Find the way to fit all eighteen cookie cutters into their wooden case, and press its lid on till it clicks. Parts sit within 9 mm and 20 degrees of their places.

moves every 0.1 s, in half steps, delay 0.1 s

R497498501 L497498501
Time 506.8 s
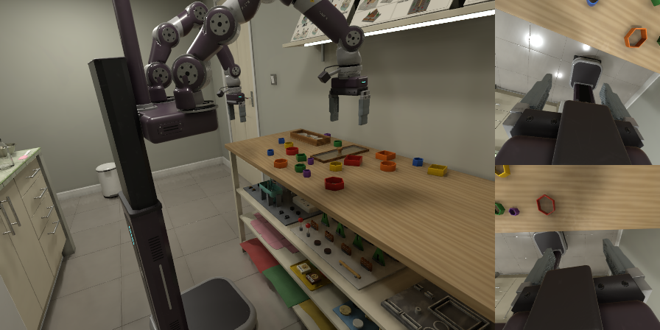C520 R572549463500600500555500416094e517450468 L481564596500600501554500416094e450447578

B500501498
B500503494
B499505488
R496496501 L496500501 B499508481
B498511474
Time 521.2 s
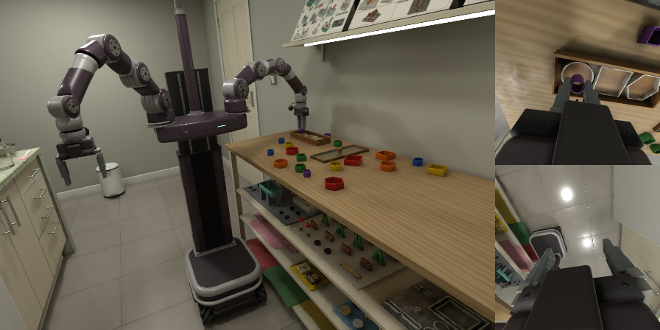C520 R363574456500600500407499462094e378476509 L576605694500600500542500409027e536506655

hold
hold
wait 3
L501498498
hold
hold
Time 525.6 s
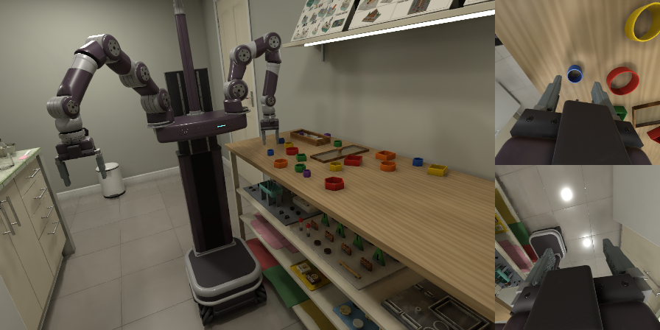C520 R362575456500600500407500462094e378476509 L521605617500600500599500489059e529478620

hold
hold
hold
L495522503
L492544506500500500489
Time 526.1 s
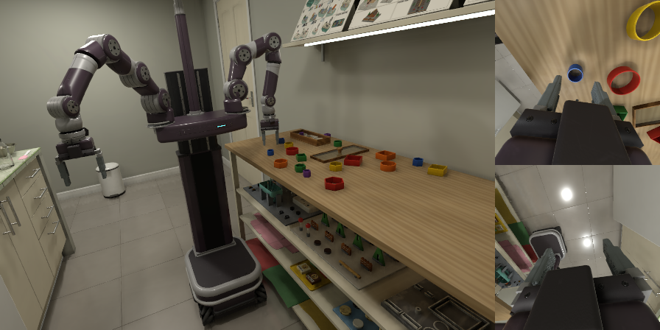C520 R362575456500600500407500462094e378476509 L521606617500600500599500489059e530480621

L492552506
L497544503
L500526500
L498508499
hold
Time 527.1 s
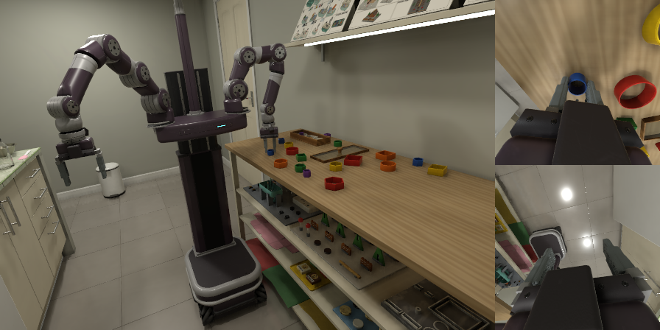C520 R362575456500600500407500462094e378476509 L520615618500600500599500489035e535491624

L500498500500500500495
L499492502
L503468505500504500500
L508444513500508500500
L527436538500520500500
L548444566499532502500
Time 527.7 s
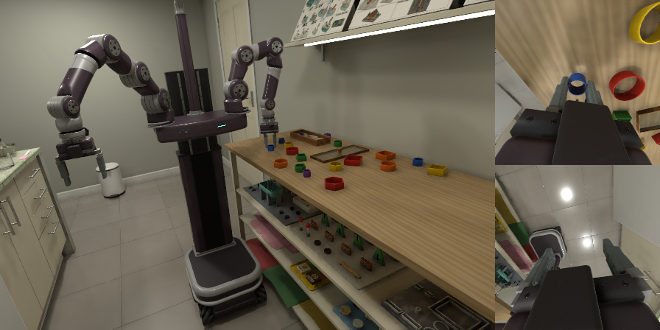C520 R362575456500600500407500462094e378476509 L522606621501600500598499482035e528480624

L562464586499536502500
Re500502500 L570484595499538502500e498488546
L574496596500538500500
L575500598500538500500
L573500598501538498500
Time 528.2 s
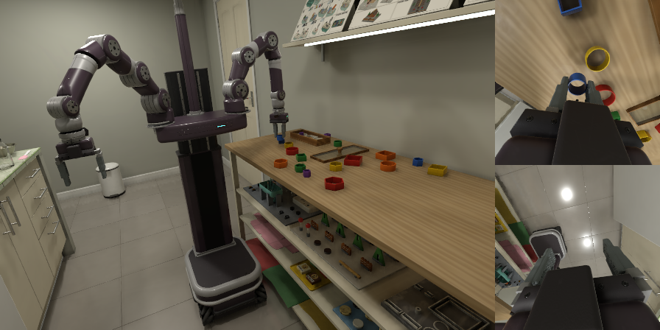C520 R363575456500600500407500462094e378476509 L539601644499600499587500451035e526477635

L571500599501538498500
L569500596501538498500
L571500599503538499500
L571500599503538499500
L571500597501538498500
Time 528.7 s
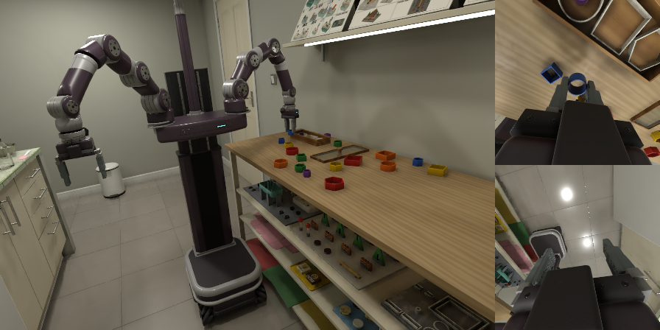C520 R362575456500600500407500462094e378476509 L558601669500600499566500425035e530485645

L571500597501538498500
L568502594503536499500
L558506580503530499500
L543512561503520499500
L523510533501510498500
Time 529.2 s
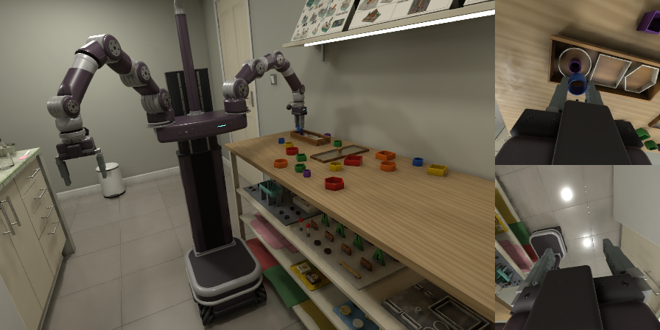C520 R363575456500600500407500462094e378476509 L573602691499600499543500410035e535501654

L509504511
hold
hold
hold
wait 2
L498506499
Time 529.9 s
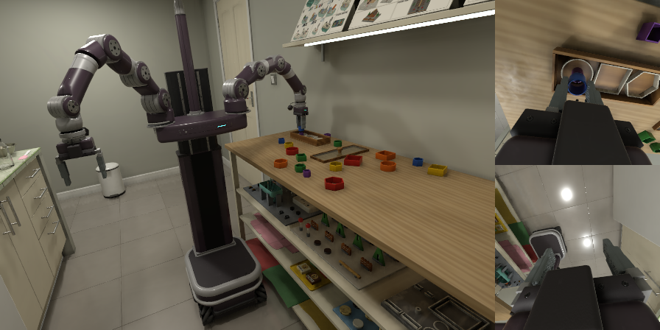C520 R363575456500600500407499462094e378476509 L574603692500600500542500409035e535503655

L498514499
L499518497
L499518497
L498526499
L497534501
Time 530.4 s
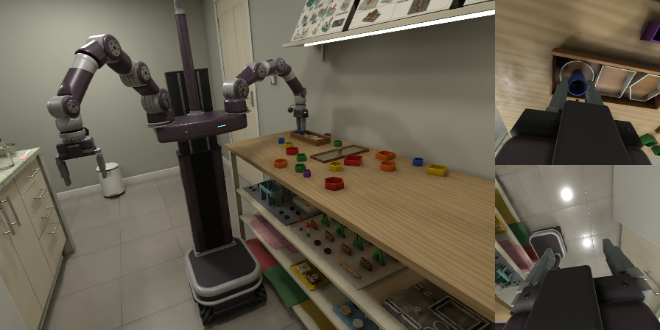C520 R363575456500600500407499462094e378476509 L574608692500600499542500409035e536507656

L497532501
L500520500503500499515
L498508499503500499505
L498498499500500500500
L498478499
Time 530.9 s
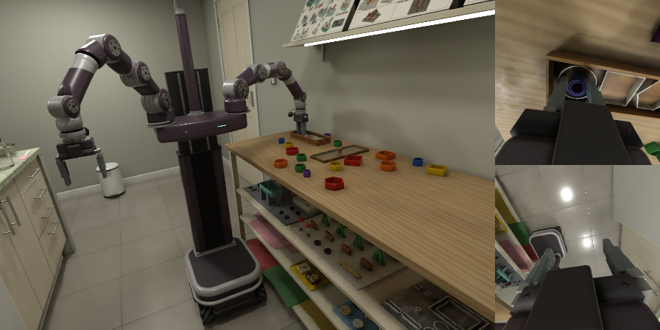C520 R363575456500600500407499462094e378476509 L574613692500600500542500409040e537510656

L502462494
L520460471501500498500
L538472443501500496528
L551484420501500496500
L559492410501502496500
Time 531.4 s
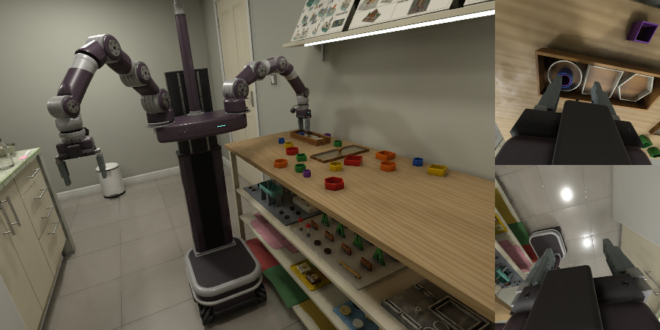C520 R362575456500600500407499462094e378476509 L581606682502600501542500409068e540503649

L562496409502502494500
L562498409502500494500
L562498409502500494500
L562498409502500494500
L562498409502500494500
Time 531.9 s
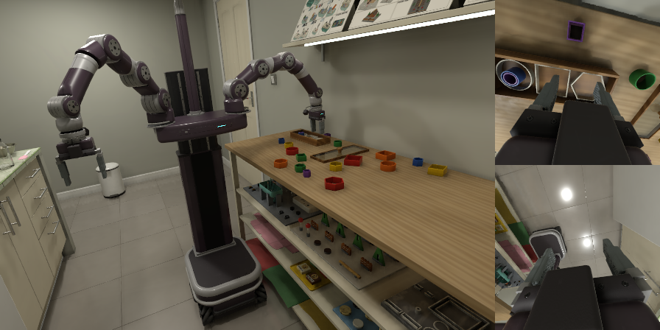C520 R363575456499600500407499462094e378476509 L599606656507600504541501409068e548501635

L562498409502502494500
L562498409500502494500
L558498412500500494500
L550498424
L538500441
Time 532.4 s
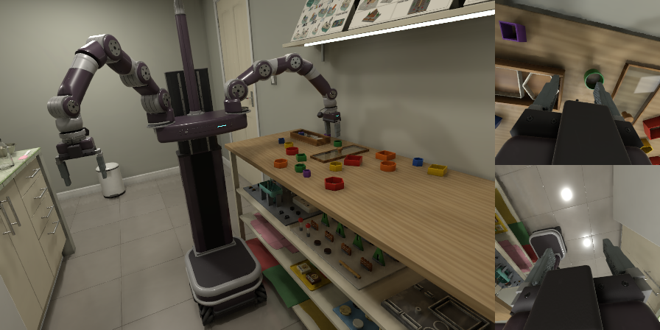C520 R363575456499600500407499462094e378476509 L613606635510599505541500409068e555505620

L521500469501502498500
L508498490
L499496502499500497500
hold
hold
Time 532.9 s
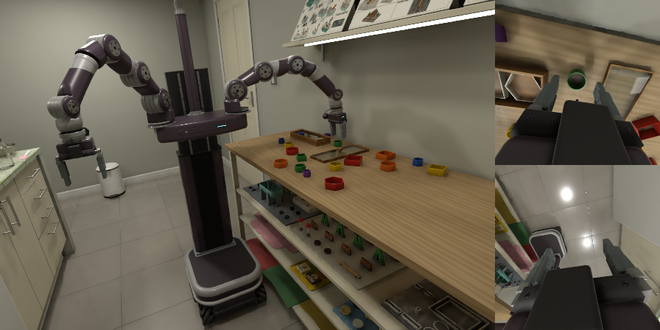C520 R363575456500600500407499462094e378476509 L616606631511599505540500409068e556506618

hold
hold
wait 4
L496516499
L494536498500500500488
L494544498
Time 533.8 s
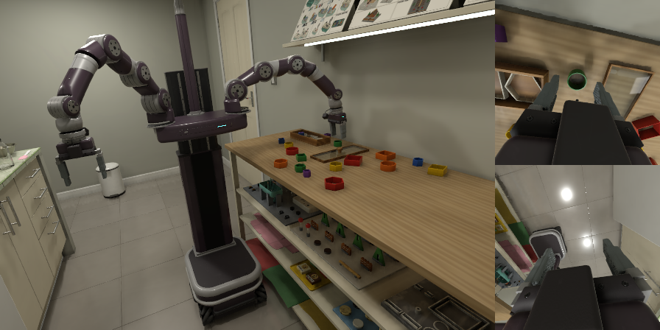C520 R363575456500600500407499462094e378476509 L615608631511599505541500409063e556509618

L497538501
L497522501
hold
hold
L497496501500500500484
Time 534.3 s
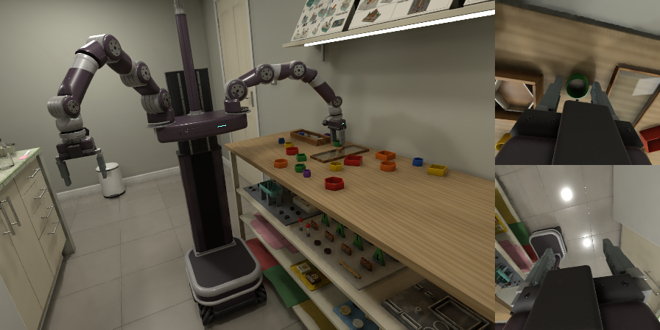C520 R363575456500600500407499462094e378476509 L615615631511599505540500409056e557513618

hold
hold
L498498499500500500495
hold
hold
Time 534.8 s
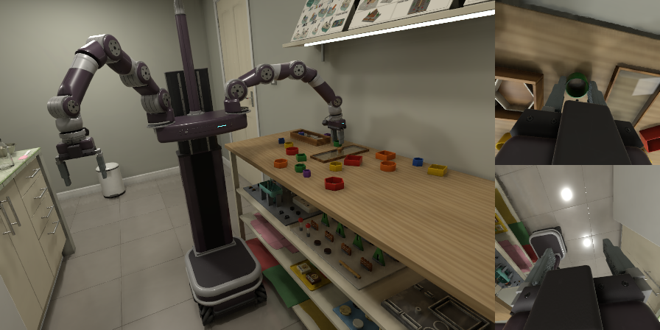C520 R363575456500600500407499462094e378476509 L615615631511599505541500409043e557513618

L497492503
L496470505
L492446512
L476434534
L459438560
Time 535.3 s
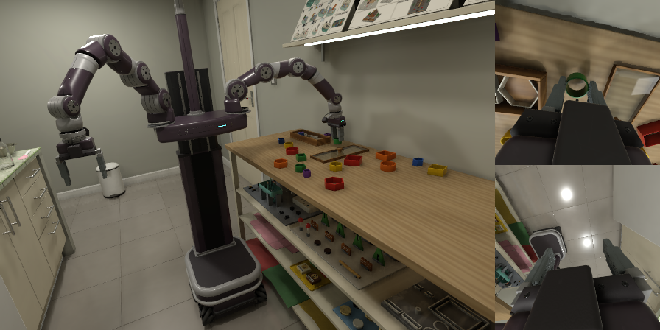C520 R363575456499600500407499462094e378476509 L614608632511599505540500409043e555505619

L446458581
L440478592
L437494597
L437496597
L435498595
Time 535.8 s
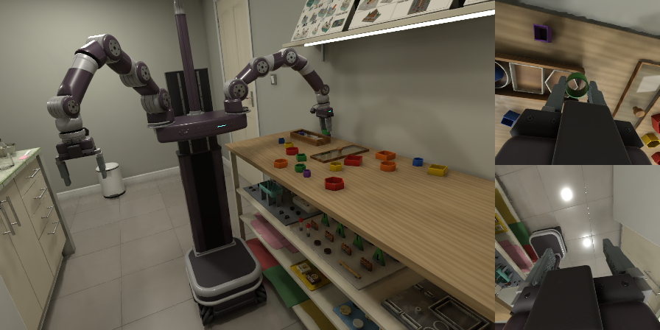C520 R363575456500600500407499462094e378476509 L600600654511599504540500408043e546496633

L435498595
L437498595500498500500
L437500595
L437500595
L440502592
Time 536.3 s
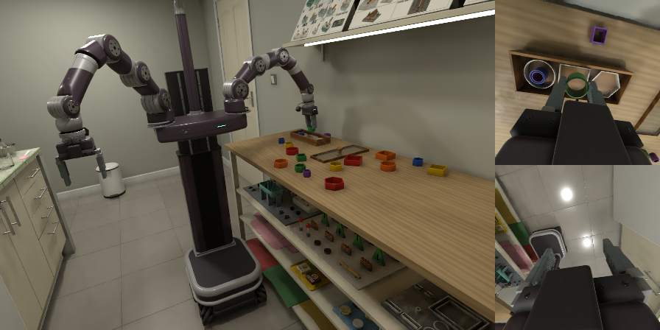C520 R363575456500600500407500462094e378476509 L584600678511599504541499409043e537496647

L450508574
L463514555
L480510529
L492502510
hold
